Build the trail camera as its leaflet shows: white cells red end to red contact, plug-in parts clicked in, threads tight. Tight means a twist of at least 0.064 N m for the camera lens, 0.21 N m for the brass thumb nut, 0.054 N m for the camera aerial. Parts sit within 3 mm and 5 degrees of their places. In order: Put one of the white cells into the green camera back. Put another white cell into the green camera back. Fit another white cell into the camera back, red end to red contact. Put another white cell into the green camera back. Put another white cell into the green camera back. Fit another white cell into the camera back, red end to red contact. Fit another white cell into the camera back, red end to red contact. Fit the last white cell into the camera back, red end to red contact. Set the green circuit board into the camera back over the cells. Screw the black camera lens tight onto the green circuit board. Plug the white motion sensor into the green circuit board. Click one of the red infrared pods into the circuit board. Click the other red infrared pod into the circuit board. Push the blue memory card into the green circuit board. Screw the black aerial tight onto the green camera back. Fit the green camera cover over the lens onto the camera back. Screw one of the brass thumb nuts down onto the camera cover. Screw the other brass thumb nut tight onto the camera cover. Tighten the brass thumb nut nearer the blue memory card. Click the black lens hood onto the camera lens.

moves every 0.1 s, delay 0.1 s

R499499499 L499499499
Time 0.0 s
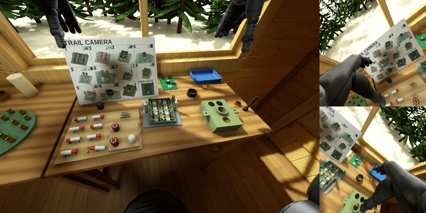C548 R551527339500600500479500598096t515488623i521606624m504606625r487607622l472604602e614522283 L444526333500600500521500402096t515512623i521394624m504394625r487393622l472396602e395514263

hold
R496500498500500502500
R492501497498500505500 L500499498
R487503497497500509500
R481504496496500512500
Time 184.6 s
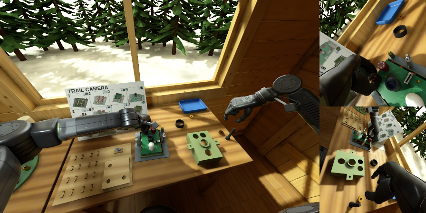C541 R590601344499600500405499530023t515520625i515573626m506544574r490540566l479539559e629578269 L482629350500600501471501404019t515472624i524437625m506438625r490457556l478458551e403569292

hold
L499499499
hold
hold
L499499499500499500500t501483495i498508498m500509497
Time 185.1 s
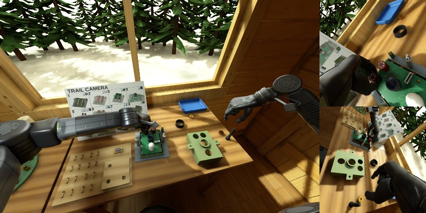C541 R590601344499600500405499530023t515520625i515573626m506544574r490540566l479539559e629578269 L482629349500600500471500404019t516471624i524437625m506438625r490457556l478458551e403569292

Lt500497500i500501500m500502500
Lt500501500i500499500m500499500
L499499499t500501500i500499500
L499496499t500501499i500498499m500498499
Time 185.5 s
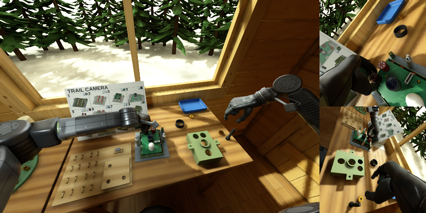C541 R590601344499600500405499530023t515520625i515573626m506544574r490540566l479539559e629578269 L482629349500600500472500404022t515473625i524436625m506437626r490457556l478458551e403569292

L499491499t500502500i500498500m500498500
L499488499t500507500i500492500m500491500r500501502l501501502
L499487499t500505500i500494500m500492500r500503504l500501502
L499488499m500495500r500502506l501502505
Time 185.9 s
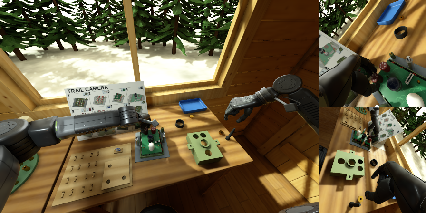C541 R590601344499600500405499530023t515520625i515573626m506544574r490540566l479539559e629578269 L482626349500600500472500404029t515476624i524432625m506432626r490457556l478458551e403567292

L500489499r500501503l500501503
L500493499r500500502l501501505
Lr500500502l501501504
hold
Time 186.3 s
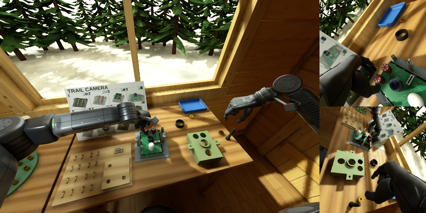C541 R590601344499600500405499530023t515520625i515573626m506544574r490540566l479539559e629578269 L482622349500600500472500404036t515479624i524428625m506427626r490460562l478460556e403565292

Lr500500502
L499499500t500497500i499502500m500503499r500500503l500500501
L500499501t500495500i499504500m500505499
L500499502m500505500
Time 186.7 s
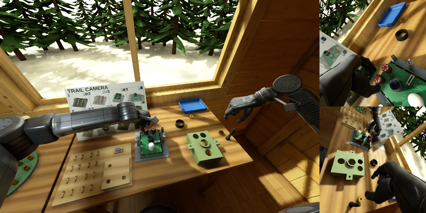C541 R590601344499600500405499530023t515520625i515573626m506544574r490540566l479539559e629578269 L482622349500600500472500404034t515478624i524429625m506429625r490460565l479461560e403565292

Lt500496500i500503500m500504500
L499499500t500496500i500503500m500504500
Li500503500m500504500
Lt500496500i500504500m500504500
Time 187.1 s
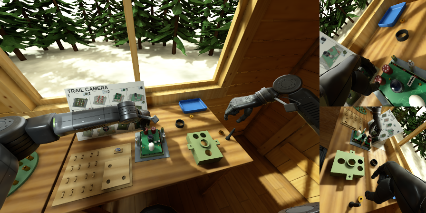C541 R590601344499600500405499530023t515520625i515573626m506544574r490540566l479539559e629578269 L482622350500600500472500404023t515473624i523434625m506435625r490460566l479461560e403565292

Lt499496500m500504500
Lt499496500i500504500m500504500
Lt500496500i500504500m500504500
Lt500496500i500504500m500504500
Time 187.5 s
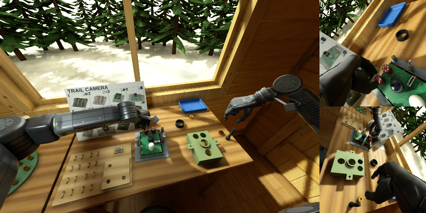C541 R590601344499600500405499530023t515520625i515573626m506544574r490540566l479539559e629578269 L482622350500600500472500404014t515468624i523438625m506440625r490460566l479461560e403565292

L500501499t500496500i500504500m500504500
L500504499t500496500i500504500m500504500
L499505499t500496500i500504500m500504500
L499505499t500496500i500504500m500505500
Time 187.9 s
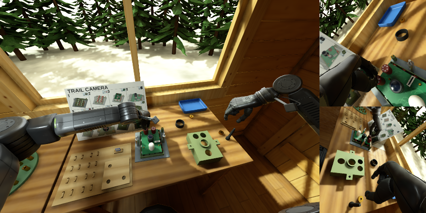C541 R590601344499600500405499530023t515520625i515573626m506544574r490540566l479539559e629578269 L482624350500600500472500404004t515463624i524443625m506445625r490460566l479461560e404566292

L499505499t500496500i500504500
L499506499t500495500i500504500
L499508500t500496499i500501500
L498510500500500500500t501490497i499504499m500505498r500500498l500500498
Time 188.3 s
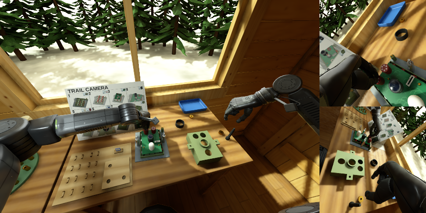C541 R590601344499600500405499530023t515520625i515573626m506544574r490540566l479539559e629578269 L482624351500600500472500404000t515460625i524448625m506449625r490460566l479461560e404567293

L498512500t502484494i498507498m499508497r500500497
L498514500t503482493i498507497m499508496r500500497l501500497
L498516501t503482493i499506497r500500497e501505500
L498519502r500500497l501499497e501505500
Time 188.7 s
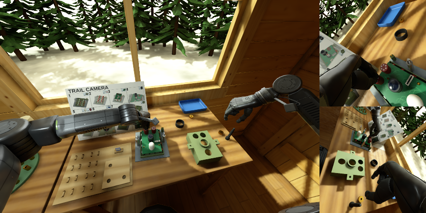C540 R590601344499600501405499530023t515520625i515573626m506544574r490540566l479539559e629578270 L482625351500600501472501404000t514458624i523451624m505451625r490460563l479461557e404568293

L498521502i499505498r500500497
L499501503500500500500r500500497l500500498
L498501502499500500500r500499497l500500498
Ll500500498
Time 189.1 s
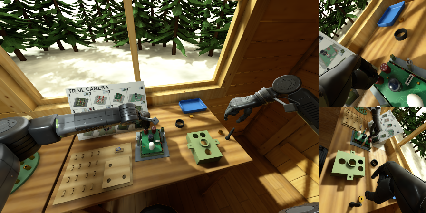C541 R590602344499600500405499530023t515520625i515573626m506544574r490540566l479539559e629578270 L482624351500600500472500404000t515457624i523451625m506451625r490460559l479460554e404566293

Lr500499498l500499498
Lt503485494
Li499505498m499506497r500499498l500499499
hold
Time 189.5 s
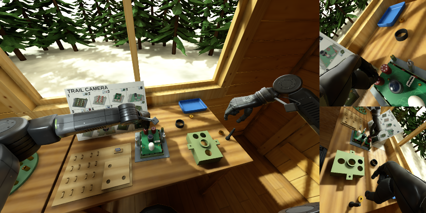C541 R590601344499600500405499530023t515520625i515573626m506544574r490540566l479539559e629578269 L482625351500600500472500404000t515456623i524450625m505451625r490459557l478459552e403567292

L498497499t502489495i499503498m500504497r499499500
L498491498500500501500t501499499i499497500m501497499r500501502l500501501
L497483497500507501500t500510501i501491501m502489501r500501506l501502506
L494480495500517500500t500513501i500489500m501487501r500501505l500501504
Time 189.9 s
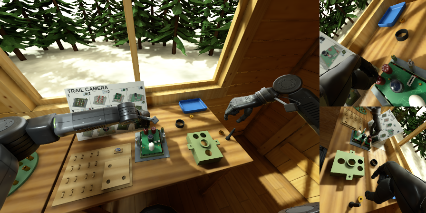C541 R590601343499600500405499530023t515520625i515573626m506544574r490540566l479539559e629578268 L482623350500600500471500404000t515456623i524447625m505449624r490459558l478459552e403566292

L487482491500527500500i500492500l500501503
L481488486500535500500r500500502l500500502
L478492485500539499500r500500502
L478497485500539499500r500500502l501500502
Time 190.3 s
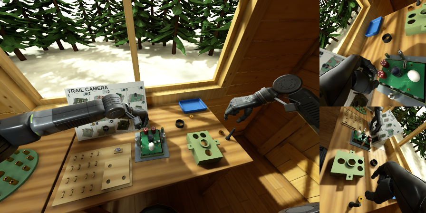C541 R590601344499600500405499530023t515520625i515573626m506544574r490540566l479539559e629578269 L476617346499600500434499425015t515468624i524438625m506437625r490459563l478461557e395562287

L479500486500539500500r500500502
L480502485500541500500r500500502l500500502
L480502485500542500500l500500501
L479503485500542500500e504510502
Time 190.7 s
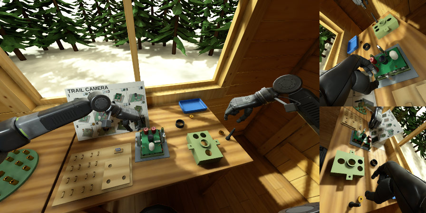C541 R590601344499600500405499530023t515520625i515573626m506544574r490540566l479539559e629578269 L468617340500600500404500473016t515469624i524438625m506437625r490459565l479461559e389566282

R499499499 L480504486500542500500e509507507
L481505486500542500500e512505510
L481506485499543500500e514504511
L480506485500543500500e515501512
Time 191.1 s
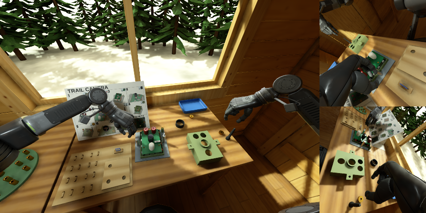C541 R590602344499600500405499530023t515520625i515573626m506544574r490540566l479539559e629578269 L459619334500600501406500534016t515469624i524438625m506437625r490459565l479461560e392569283

L479508485500542501500
L479510485500542501500
L480513485500540501500
L482515487500536501500
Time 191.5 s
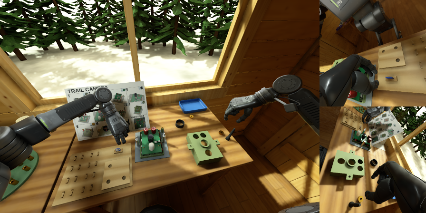C541 R590602344499600500405499530023t515520625i515573626m506544574r490540566l479539559e629578269 L451623329501600501443500582016t515469624i524438625m506437625r490459565l479461560e397570287

L486517490500529501500e509502506
L493518495500519501500
L497515498500510501500
L498508498
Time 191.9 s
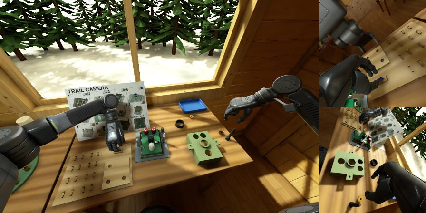C541 R590602344499600500405499530023t515520625i515573626m506544574r490540566l479539559e629578269 L446630326501600500476500597016t515469624i524438625m506437625r490459565l479461560e400572289

L499501499500501500500
L499499499
hold
L500501499
L501504498
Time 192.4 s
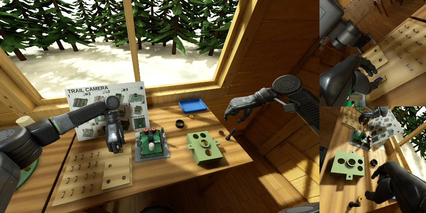C541 R590602344499600500405499530023t515520625i515573626m506544574r490540566l479539559e629578269 L446632325501600500478500598016t515469624i524438625m506437625r490459565l479461560e401573289

L502507498500500501500
L502509498
L501509499
L499508499
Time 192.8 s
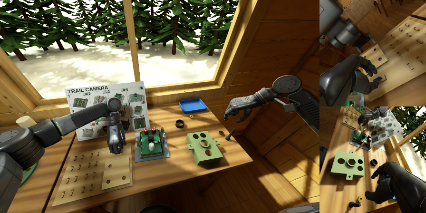C541 R590602344499600500405499530023t515520625i515573626m506544574r490540566l479539559e629578269 L447634325500600500478500598016t515469624i524438625m506437625r490459565l479461560e402575290

L499506499
hold
hold
hold
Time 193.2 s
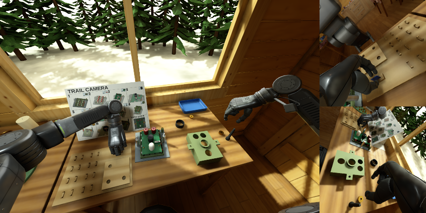C541 R590602344499600500405499530023t515520625i515573626m506544574r490540566l479539559e629578269 L447637325500600500478500598016t515469624i524438625m506437625r490459565l479461560e403576290

Lt500496500i500504500m500505500
hold
Li500504500m500505500
Lt500497500i500504500m500505500
Lt500497500i500504500m500505500
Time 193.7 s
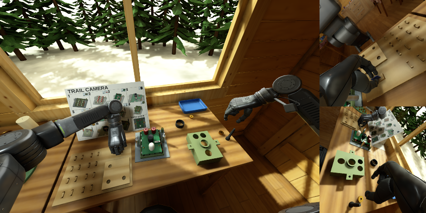C541 R590602344499600500405499530023t515520625i515573626m506544574r490540566l479539559e629578269 L447637325500600500478500598008t515465624i524442625m506442625r490459565l479461560e403576290

Lt500497500i500505500m500505500
Lt500497500i500505500m500505500
Lt500496500
Lt500496498i499501499m500502498
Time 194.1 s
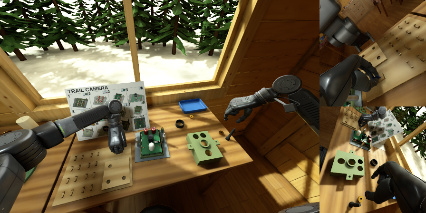C541 R590602344499600500405499530023t515520625i515573626m506544574r490540566l479539559e629578269 L447637325500600500478500598000t515462624i524447626m506447626r490459565l479461560e403576290

Lt501488495i498504497m500505496r500500498l500500498
Lt502481492i497508496m499508495r500500497l501500497
Lt502481492i498509496m499509495
L499498499t502482493r500500497l501499497
